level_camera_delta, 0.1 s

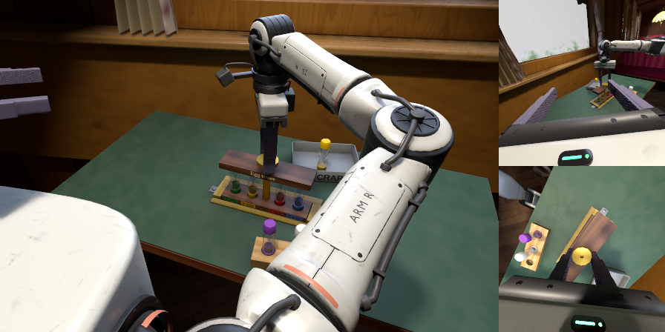R 40 437 595, 0 100 0, -7 0 100, 45. L -353 250 541, 86 13 50, 50 -2 -86, 128. Base. Camera 563, 0 60 80, 100 0 0

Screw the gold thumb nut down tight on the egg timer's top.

R501500500500504500521 L500500500 B500500500
